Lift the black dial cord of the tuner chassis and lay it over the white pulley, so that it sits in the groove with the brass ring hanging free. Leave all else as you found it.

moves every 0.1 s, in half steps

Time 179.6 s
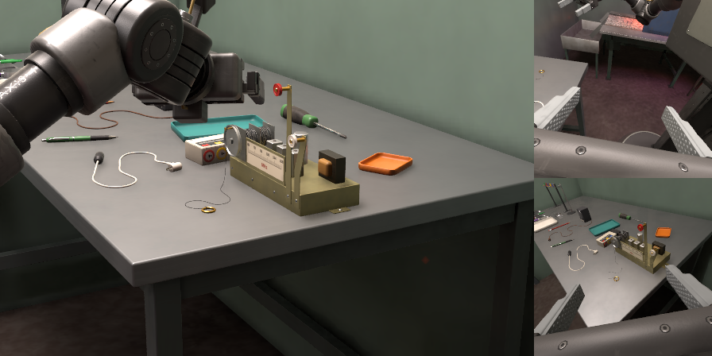C518 R483557512513539591599495488110e430554413 L368556590543533416410506457110e282560658

R500500500500500500497
R499504506
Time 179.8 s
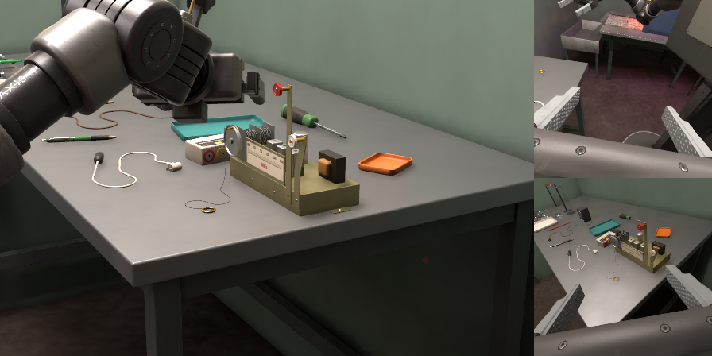C518 R483557512513539591599495488108e430554413 L368556590543533416410506457110e282560658

R497510514497502501488
R496524532491506504500
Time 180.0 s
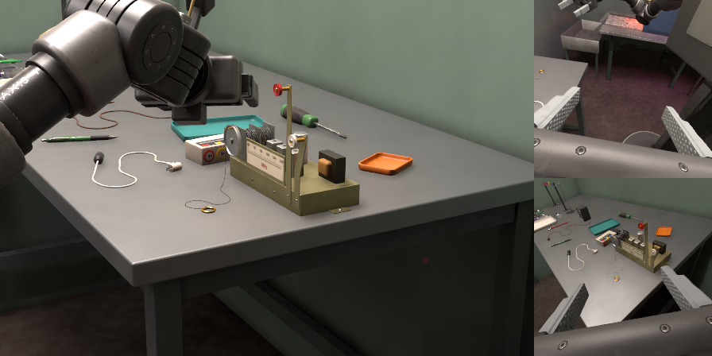C518 R483558514514540591599495487098e430554413 L368556590543533416410506457110e282560658

R495538550485508506488
R490552570480510507500
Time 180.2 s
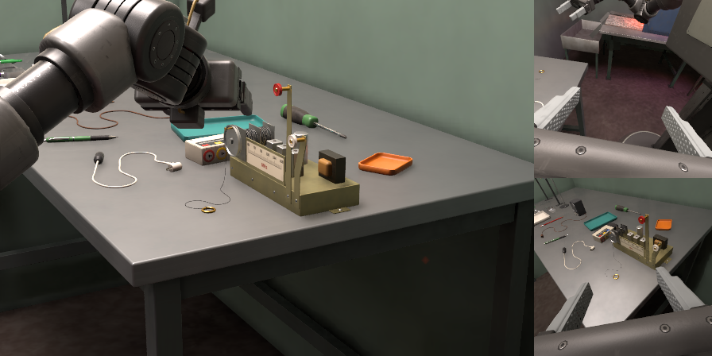C518 R483563520515546588599496485086e433553415 L368556590543533416410506457110e282560658

R489560581477512508500
R488560578475512507485
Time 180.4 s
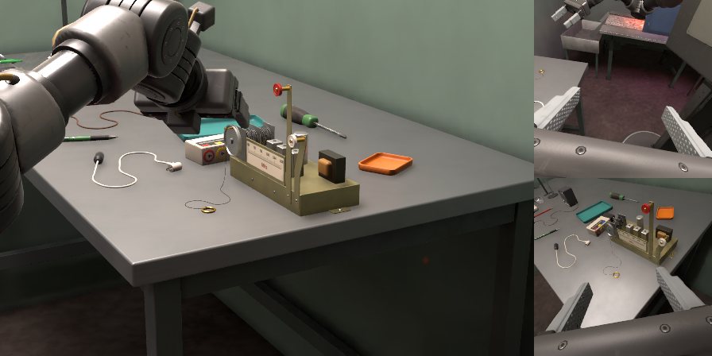C518 R481569528517553583598498481080e439549418 L368556590543533416410506457110e282560658

R490556568475512507500e563476556
R492552560476514510484e556516580
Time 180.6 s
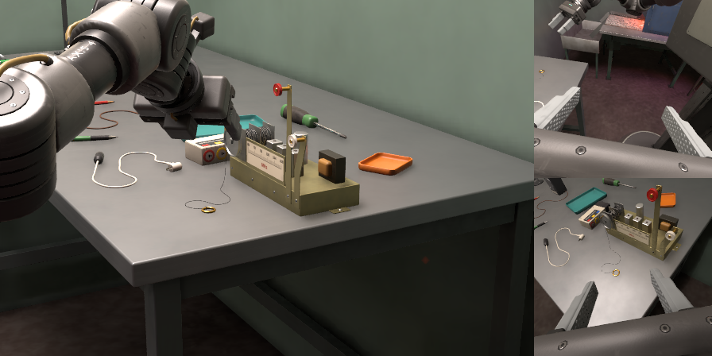C518 R481575535519561577597499477065e446546423 L368556590543533416410506457110e282560658

R492554562474516510500e555544607
R492556567472516509493e556536621
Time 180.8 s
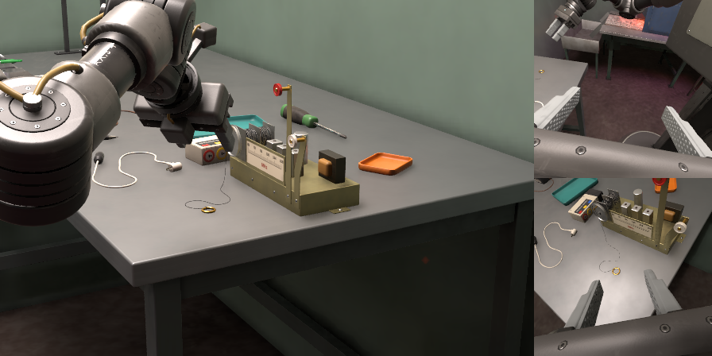C518 R480580541521568570596500471051e451550433 L368556590543533416410506457110e282560658

R491564573475512507500e548522614
R492572576481508505495e531528600
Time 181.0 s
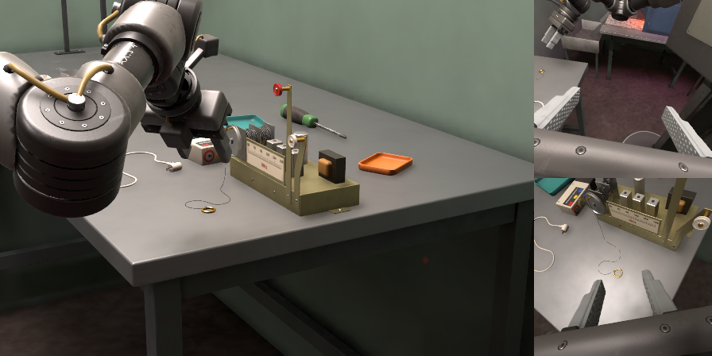C518 R479587549522574563595500467045e456553445 L368556590543533416410506457110e282560658

R492574567486506504500
R495568554491506504500
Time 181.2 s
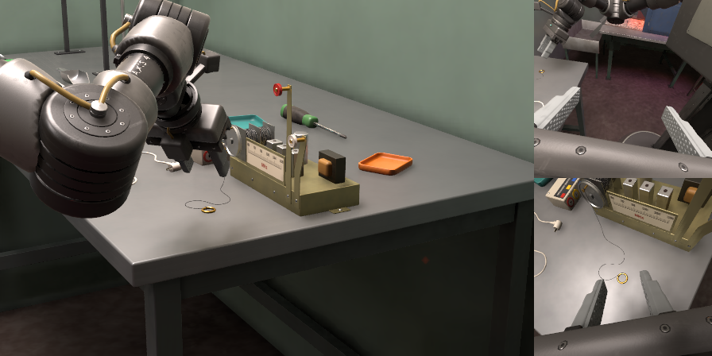C518 R479594556522577560594500466045e458557454 L368556590543533416410506457110e282560658

R497554537494504503500
R500534525495502502500
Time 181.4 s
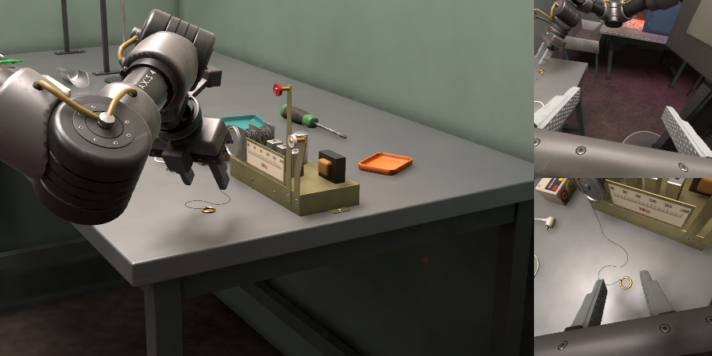C518 R479600559521579558594500465045e458560460 L368556590543533416410506457110e282560658

R500514512
hold
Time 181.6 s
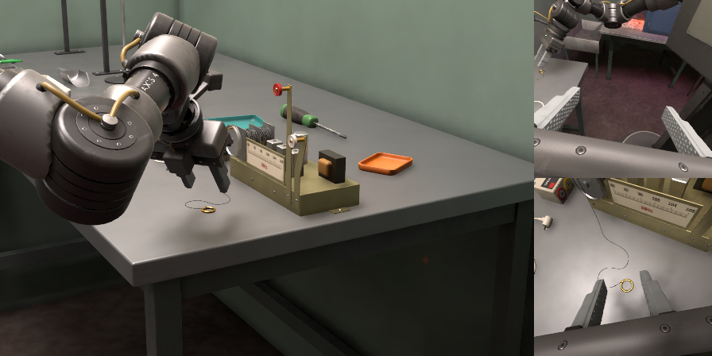C518 R479601560522579557593500464045e458561462 L368556590543533416410506457110e282560658

hold
R499500497
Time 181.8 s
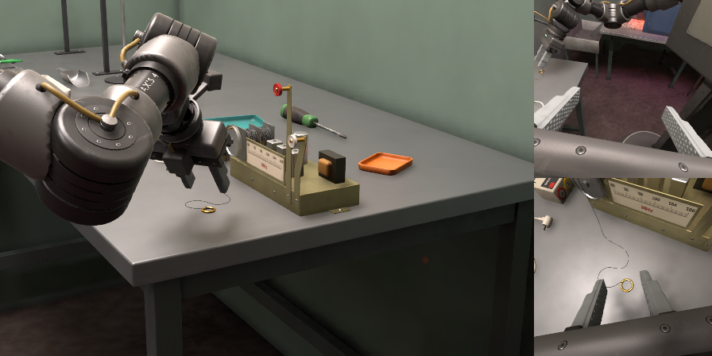C518 R479601560522579557593500464045e458561462 L368556590543533416410506457110e282560658

hold
R500504500500500500494
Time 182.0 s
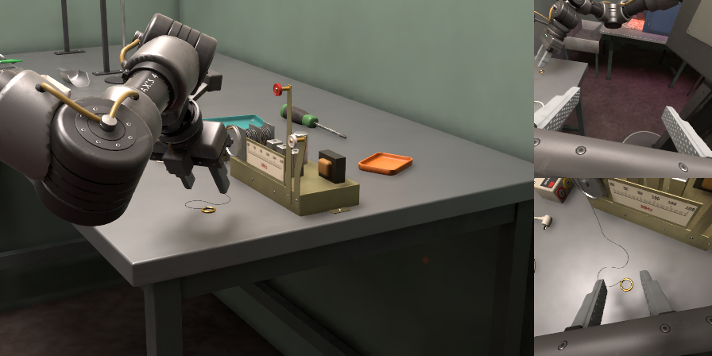C518 R479601560522579557593500464045e457561462 L368556590543533416410506457110e282560658

R503510504
R502518505500498500488
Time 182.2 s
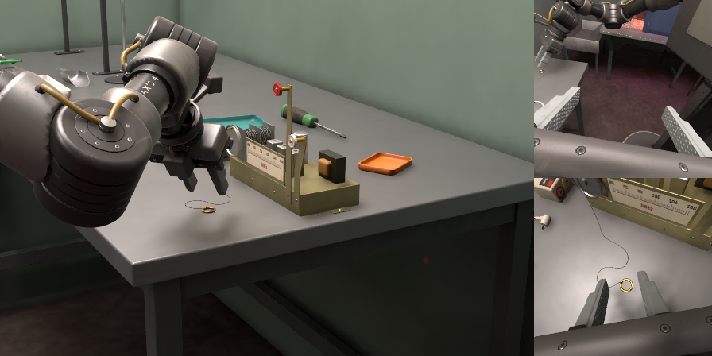C518 R479602561522579557593500464033e457562462 L368556590543533416410506457110e282560658

R502526508500494500500
R503528506
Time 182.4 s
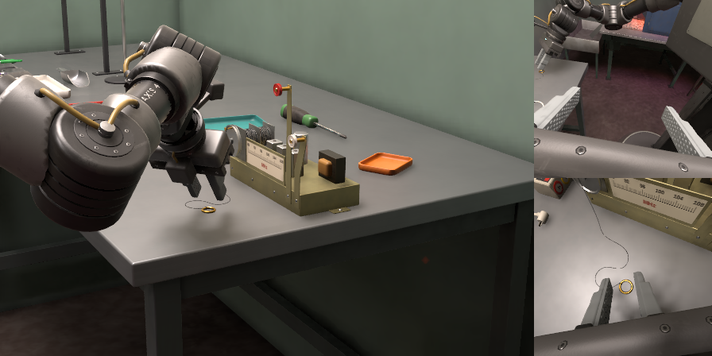C518 R479605561520579558594500467030e457563462 L368556590543533416410506457110e282560658

R503524504
R501520503
